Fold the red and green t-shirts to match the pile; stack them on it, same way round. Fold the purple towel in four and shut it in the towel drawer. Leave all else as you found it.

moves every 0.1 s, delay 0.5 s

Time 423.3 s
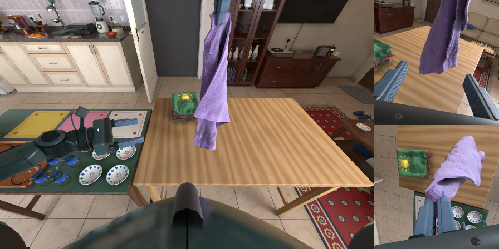C545 R520518351499594534531532411004e577490289 L462589328588521542543500410081e370564245 E500545

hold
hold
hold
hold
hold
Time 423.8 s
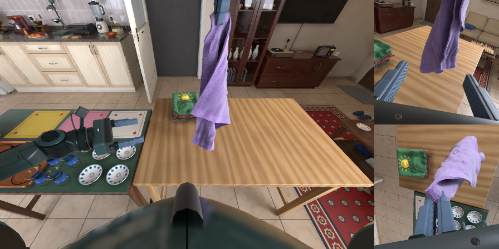C545 R520518351499594534531532411004e577490289 L462589328588521542543500410081e370564245 E500545

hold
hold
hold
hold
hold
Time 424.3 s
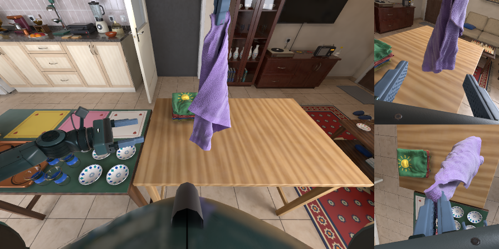C545 R520518351499594534531532411004e577490289 L462589328588521542543500410081e370564245 E500545

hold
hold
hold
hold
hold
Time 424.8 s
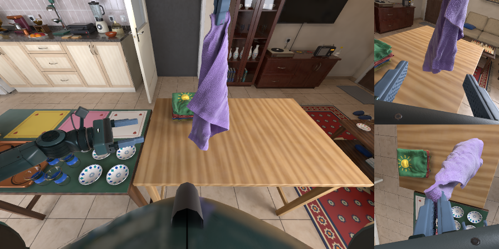C545 R520518351499594534531532411004e577490289 L462589328588521542543500410081e370564245 E500545

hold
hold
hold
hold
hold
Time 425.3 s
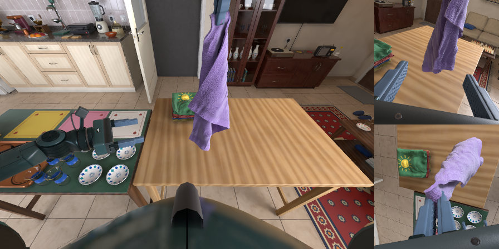C545 R520518351499594534531532411004e577490289 L462589328588521542543500410081e370564245 E500545

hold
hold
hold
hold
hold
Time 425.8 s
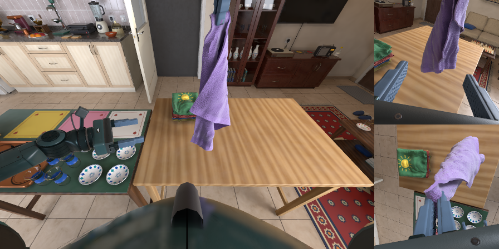C545 R520518351499594534531532411004e577490289 L462589328588521542543500410081e370564245 E500545

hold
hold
L509494502501504502462
L518488504501507504500
L523484505501509505500
